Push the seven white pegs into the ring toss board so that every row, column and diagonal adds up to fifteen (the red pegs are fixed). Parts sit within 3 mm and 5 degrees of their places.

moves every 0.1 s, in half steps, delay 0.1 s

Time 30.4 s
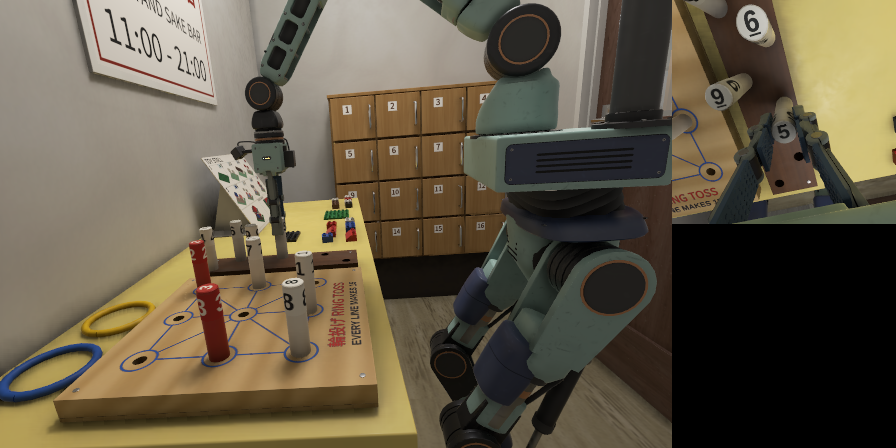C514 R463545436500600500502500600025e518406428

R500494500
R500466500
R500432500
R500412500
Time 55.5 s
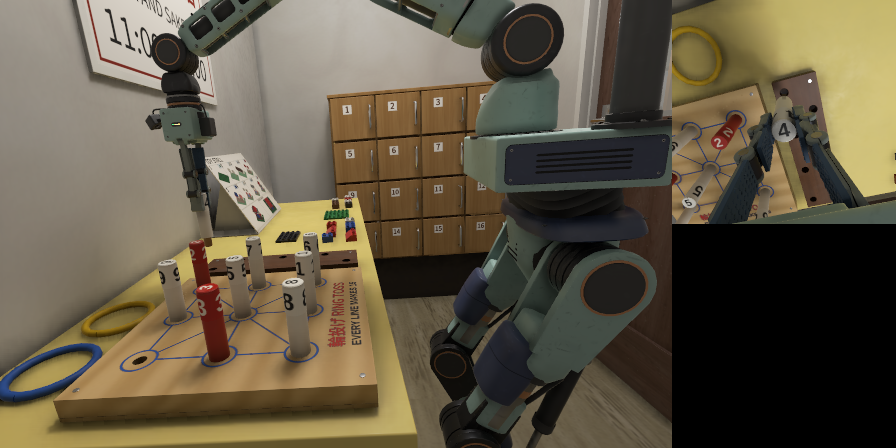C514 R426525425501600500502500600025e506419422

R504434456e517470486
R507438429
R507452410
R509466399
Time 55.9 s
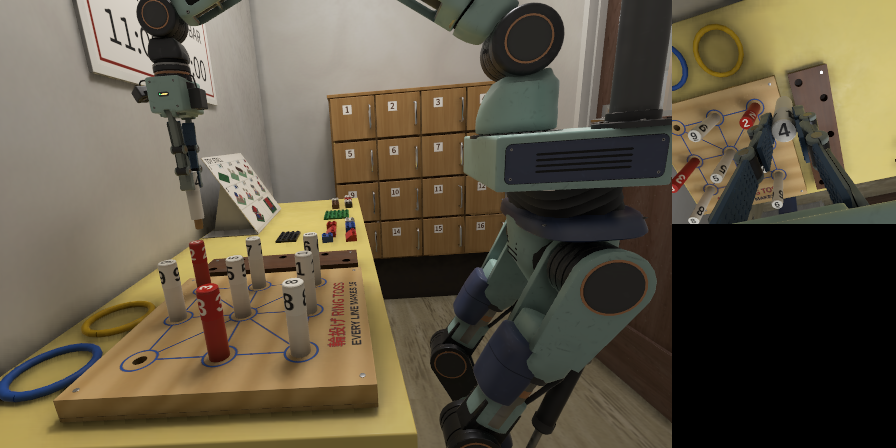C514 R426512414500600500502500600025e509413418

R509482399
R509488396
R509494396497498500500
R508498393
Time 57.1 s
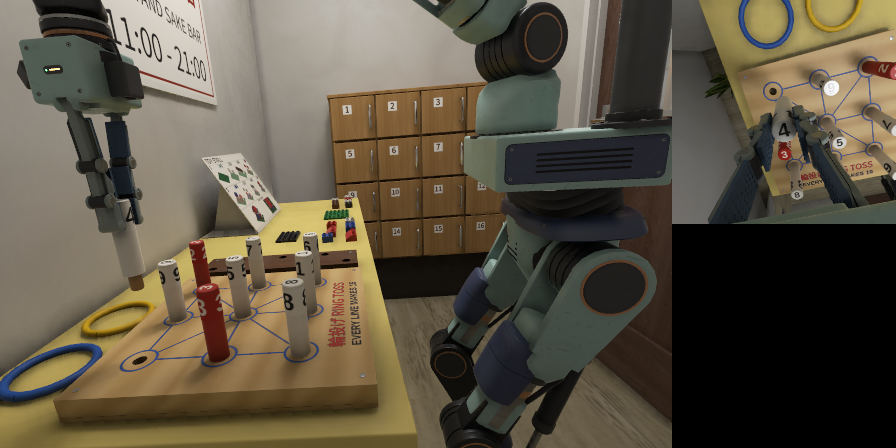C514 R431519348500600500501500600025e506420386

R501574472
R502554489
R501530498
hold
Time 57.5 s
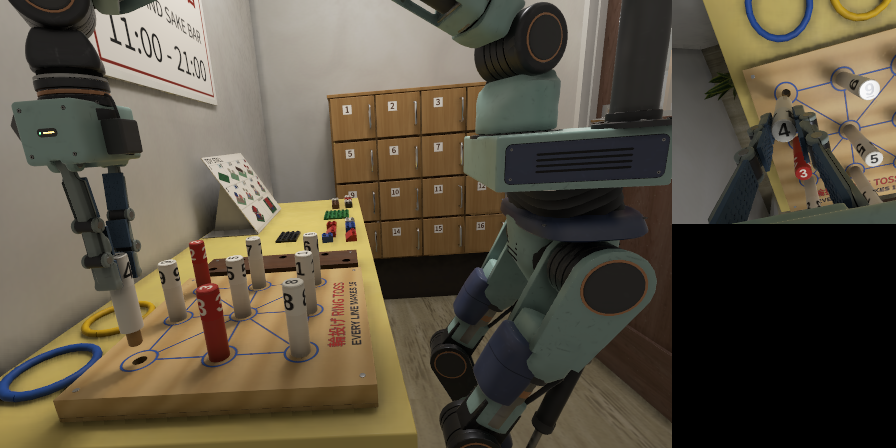C514 R431533343500600500501500600025e503429381

hold
hold
R496512505
R492526509
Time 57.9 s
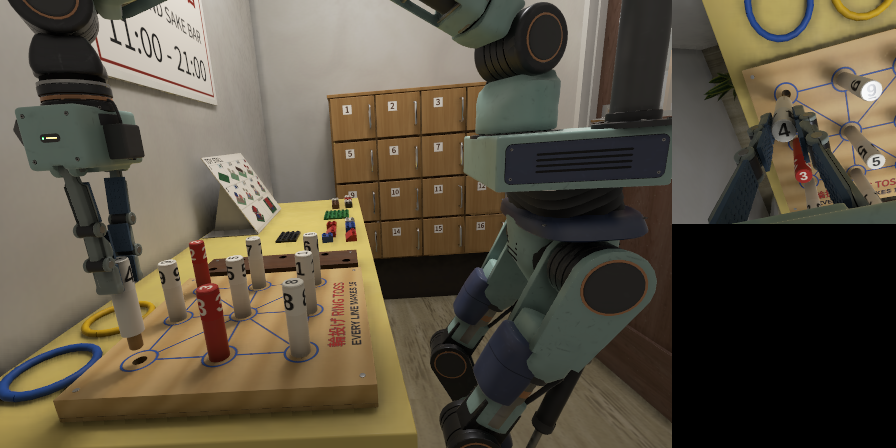C514 R431533343500600500501500600025e503429381

R493534508
R497532503
R498532499
R500534497
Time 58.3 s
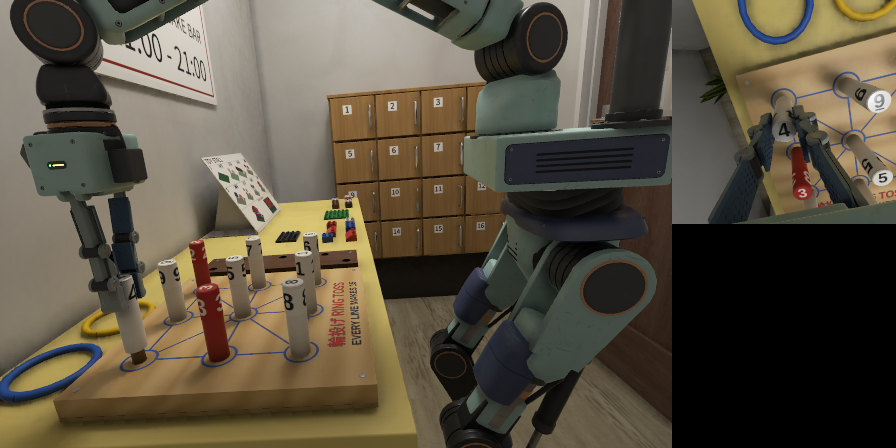C514 R430541344500600500501500600025e501434381

R501532498
R500526500
R500520500
R500520500
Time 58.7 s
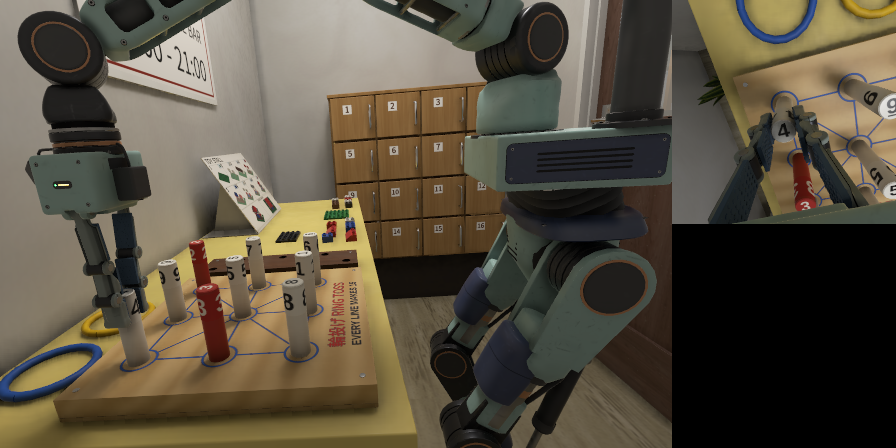C514 R430545344499600500501500600025e500436380

hold
hold
R500510500501500498511
R500504500501500498531
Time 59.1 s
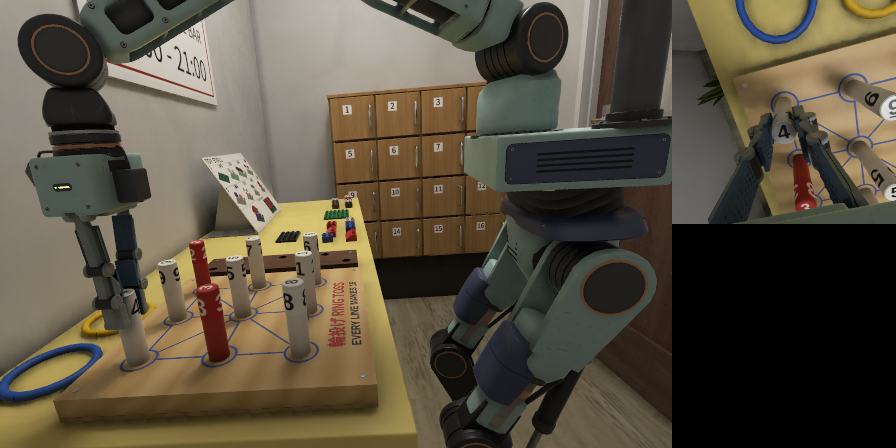C514 R430546344500600500501500600028e500436380

R500498500
hold
hold
R500496500
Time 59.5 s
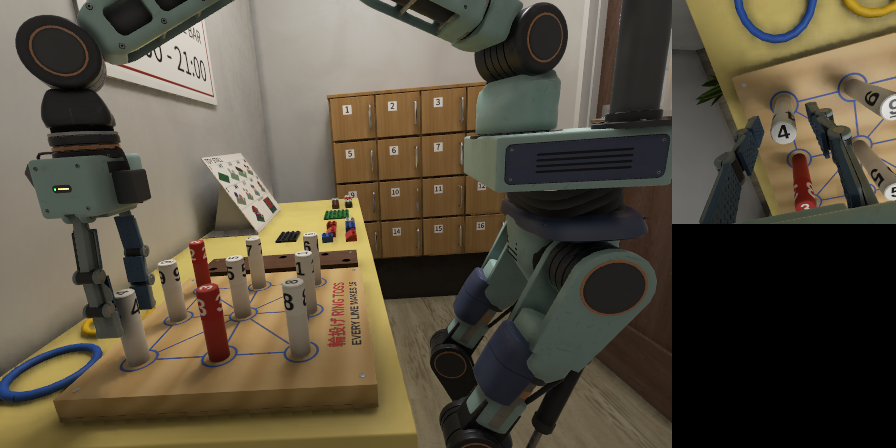C514 R430545344500600500501500600056e500436380

R500470500
R500440500
R506414500
R514402499
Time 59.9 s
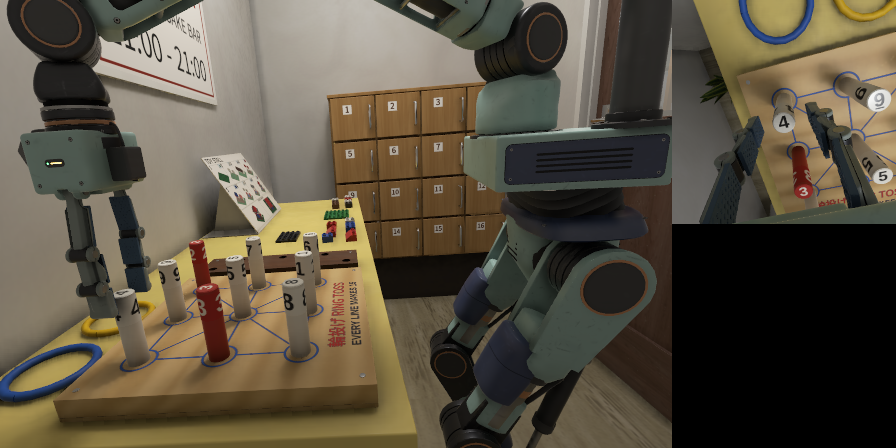C514 R430537344500600500501500600056e502432380

R533400499e534430519
R550412501
R552436501
R544460498
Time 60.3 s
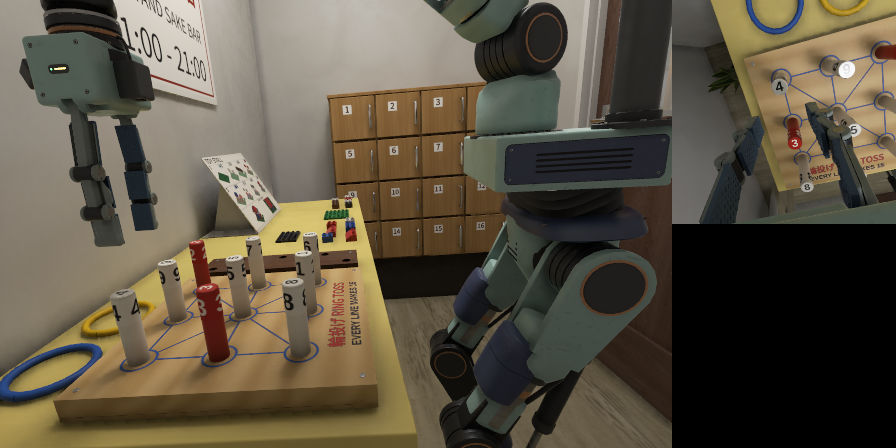C514 R440515344499600500501500600056e511414385

R525482498
hold
hold
hold
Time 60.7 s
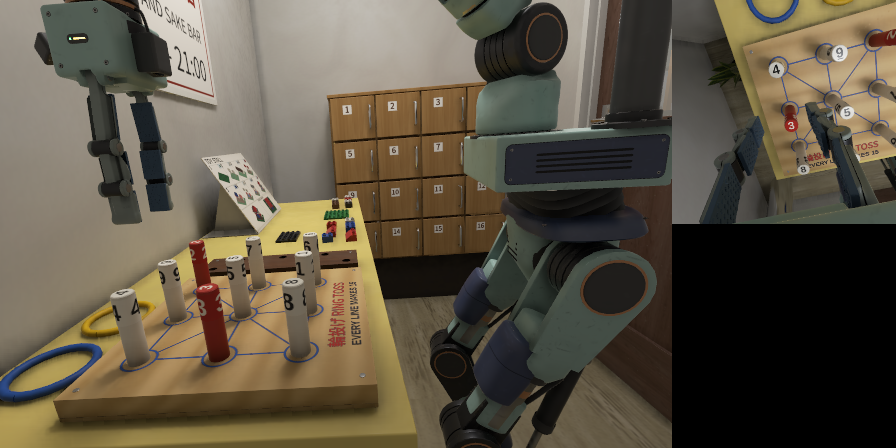C514 R443513344500600500501500600056e514410385

hold
hold
hold
hold
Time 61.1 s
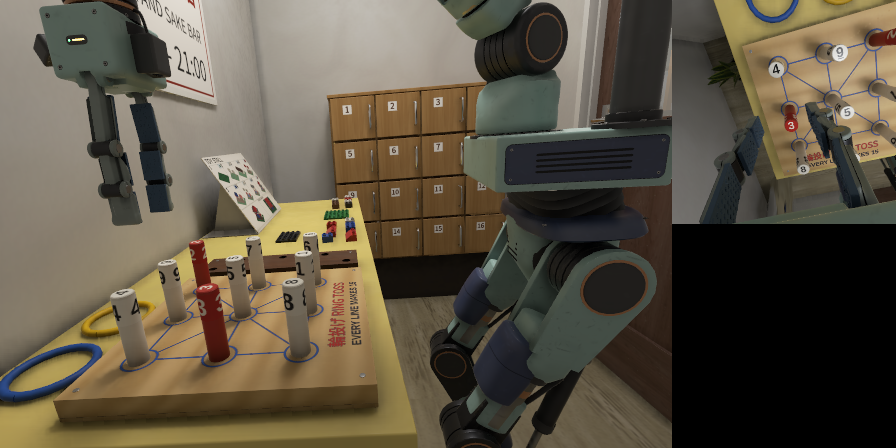C514 R443513344500600500501500600056e513411385

hold
hold
hold
hold
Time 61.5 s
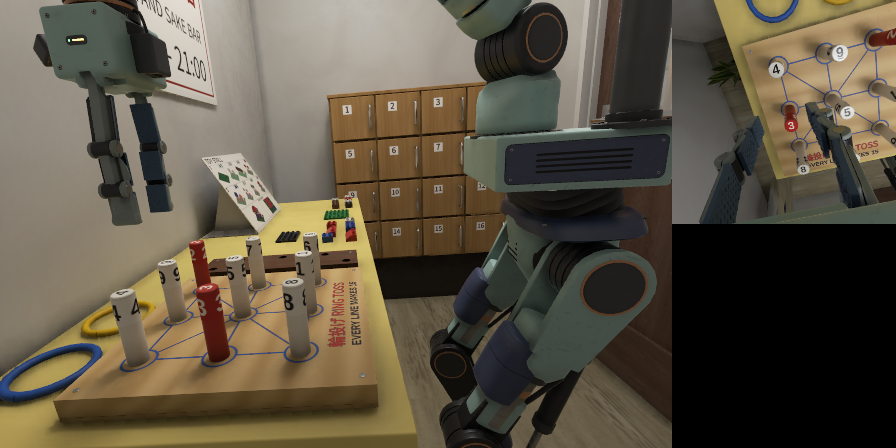C514 R443513344500600500501500600056e513411385

done
